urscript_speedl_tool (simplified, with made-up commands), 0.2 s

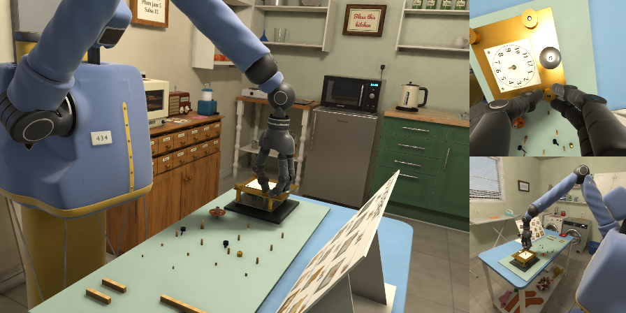R 135 368 1030, 0 100 0, 72 0 -70, 12, tips 0 -19 176, 15 16 178, -15 16 178. Base. Camera 472, 2 26 96, 100 -8 0

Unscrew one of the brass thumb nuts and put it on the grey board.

speedl(in_tool([0.003, 0.000, -0.025, 0.00, 0.00, 0.00]), a=5)
rq_move(255)
set_thumb([0.000, 0.000, 0.000])
set_index([0.000, 0.000, 0.000])
set_middle([0.000, 0.000, 0.000])
set_base([0.000, 0.000, 0.00])
